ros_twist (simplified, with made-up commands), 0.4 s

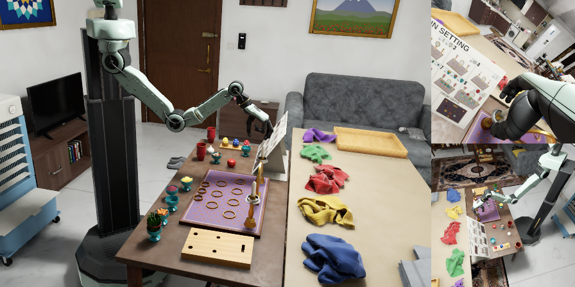R 491 578 1035, 0 0 -100, 71 71 1, 62, tips 19 15 149, 31 97 150, 8 97 150, -13 48 80. Base. Camera 1737 -414 1642, -79 47 -39, 50 87 5

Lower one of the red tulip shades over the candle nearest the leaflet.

twist: {linear: {x: -0.226, y: 0.017, z: -0.039}, angular: {x: 0.00, y: 0.00, z: 0.00}}
gripper: {position: 0.077}
thumb: {thumb_x: 0.000, thumb_y: -0.006, thumb_z: 0.000}
index: {index_x: 0.000, index_y: 0.006, index_z: 0.000}
middle: {middle_x: 0.000, middle_y: 0.007, middle_z: 0.000}
ring: {ring_x: 0.000, ring_y: 0.000, ring_z: 0.000}
cmd_vel: {linear: {x: 0.000, y: 0.000}, angular: {z: 0.000}}
